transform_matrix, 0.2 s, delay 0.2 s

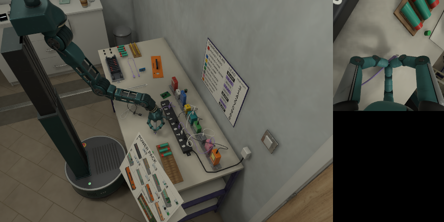R 469 -284 23, -14 -36 -92, -97 -12 19, 4, tips 0 -10 137, 11 6 133, -8 4 137. Base. Camera 221 -1145 1298, 22 60 -77, 94 -34 1
matrix: 0.177 -0.974 -0.141 0.469 -0.924 -0.115 -0.364 -0.284 0.339 0.195 -0.921 0.023; gripper: 0.004; thumb: 0.000 -0.010 0.137; index: 0.011 0.006 0.133; middle: -0.008 0.004 0.137
base: 0.000 0.000 0.000

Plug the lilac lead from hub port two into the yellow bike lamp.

matrix: 0.175 -0.974 -0.142 0.470 -0.924 -0.112 -0.365 -0.285 0.340 0.195 -0.920 0.025; gripper: 0.000; thumb: 0.000 -0.003 0.132; index: 0.007 0.004 0.131; middle: 0.001 0.000 0.130
